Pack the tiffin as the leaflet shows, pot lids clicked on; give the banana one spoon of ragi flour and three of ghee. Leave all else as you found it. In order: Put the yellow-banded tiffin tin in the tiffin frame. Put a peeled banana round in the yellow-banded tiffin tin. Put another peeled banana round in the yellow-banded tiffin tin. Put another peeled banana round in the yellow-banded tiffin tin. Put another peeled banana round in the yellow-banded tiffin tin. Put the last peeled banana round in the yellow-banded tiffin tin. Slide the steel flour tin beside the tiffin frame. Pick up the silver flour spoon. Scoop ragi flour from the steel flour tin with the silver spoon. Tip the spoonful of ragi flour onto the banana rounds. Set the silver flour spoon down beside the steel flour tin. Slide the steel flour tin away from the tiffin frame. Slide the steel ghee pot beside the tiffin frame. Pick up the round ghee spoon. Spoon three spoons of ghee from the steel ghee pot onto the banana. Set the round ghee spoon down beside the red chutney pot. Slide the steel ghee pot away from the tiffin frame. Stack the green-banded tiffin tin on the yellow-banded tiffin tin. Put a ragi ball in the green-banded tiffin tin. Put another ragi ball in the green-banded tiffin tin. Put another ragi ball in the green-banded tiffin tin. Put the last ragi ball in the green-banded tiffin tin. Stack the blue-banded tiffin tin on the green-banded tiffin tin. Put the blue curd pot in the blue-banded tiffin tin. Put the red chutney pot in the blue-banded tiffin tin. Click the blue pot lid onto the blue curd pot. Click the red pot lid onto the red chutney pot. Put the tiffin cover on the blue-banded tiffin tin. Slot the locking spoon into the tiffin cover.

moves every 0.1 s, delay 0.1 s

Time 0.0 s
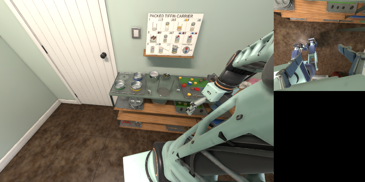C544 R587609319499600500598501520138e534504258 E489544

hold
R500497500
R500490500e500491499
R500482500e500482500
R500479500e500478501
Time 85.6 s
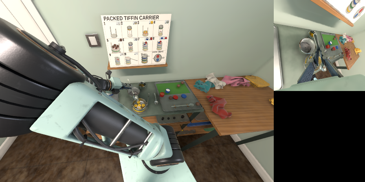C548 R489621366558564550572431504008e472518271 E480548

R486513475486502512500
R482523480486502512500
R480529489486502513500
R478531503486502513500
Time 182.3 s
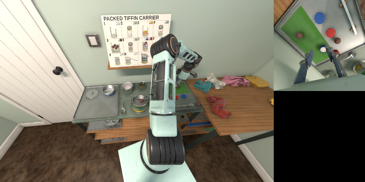C548 R590648401488598514468510406052e530544344 E480548

R534506527498518504500
R533506528498518504500
R532507527498517503500
R523509521499512502500
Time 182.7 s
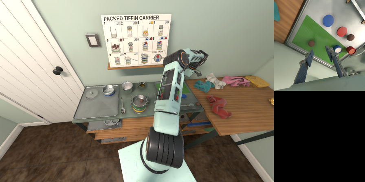C548 R606651413485598513444502417052e548561349 E480548

R513509514500508501500
R505505508
R501501503501501500500
hold
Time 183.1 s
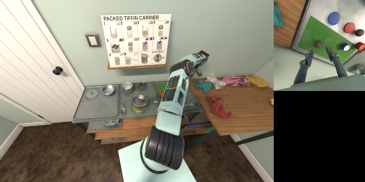C548 R611654418484598513436500423052e559573349 E480548

hold
hold
hold
hold
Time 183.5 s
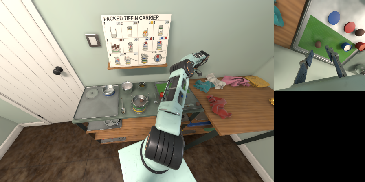C548 R611653418484598513436500423052e559573349 E480548

hold
hold
hold
hold
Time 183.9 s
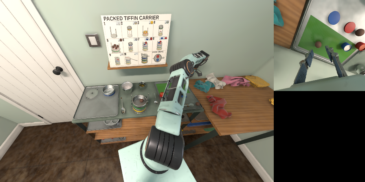C548 R611653418484598513436500423052e559573349 E480548

hold
hold
hold
hold
